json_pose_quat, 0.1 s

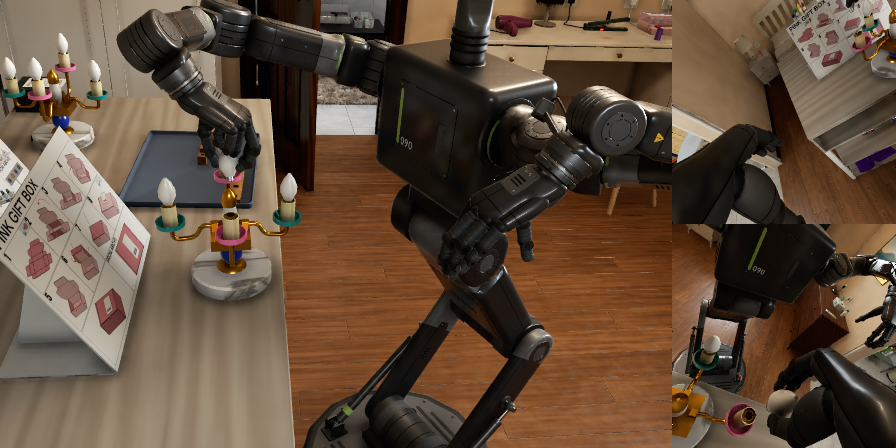R 419 -68 1181, -2 -3 -100, -81 59 0, 25, tips 15 26 124, 24 65 125, 6 66 125, -10 43 55, -22 42 51. L 237 343 1183, 1 0 -100, -94 33 -1, 96, tips 15 12 123, 21 -106 124, 4 -106 125, -13 -107 122, -28 -104 102. Base. Camera 800 811 1652, -48 -70 -52, -84 54 5
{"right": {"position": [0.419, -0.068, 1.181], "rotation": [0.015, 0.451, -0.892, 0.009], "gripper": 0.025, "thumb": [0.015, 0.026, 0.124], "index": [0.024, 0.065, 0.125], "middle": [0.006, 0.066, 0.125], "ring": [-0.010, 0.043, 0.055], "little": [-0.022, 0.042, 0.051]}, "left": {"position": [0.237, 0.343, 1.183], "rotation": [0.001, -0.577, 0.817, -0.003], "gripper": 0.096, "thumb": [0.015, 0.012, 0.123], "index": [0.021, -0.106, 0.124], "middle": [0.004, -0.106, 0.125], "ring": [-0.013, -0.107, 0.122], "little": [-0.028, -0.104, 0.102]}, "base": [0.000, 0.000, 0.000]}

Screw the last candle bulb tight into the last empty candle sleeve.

{"right": {"position": [0.419, -0.070, 1.181], "rotation": [0.014, 0.451, -0.892, 0.008], "gripper": 0.010, "thumb": [0.016, 0.038, 0.121], "index": [0.023, 0.059, 0.123], "middle": [0.006, 0.060, 0.123], "ring": [-0.010, 0.043, 0.056]}, "left": {"position": [0.236, 0.341, 1.183], "rotation": [0.001, -0.577, 0.817, -0.002]}}
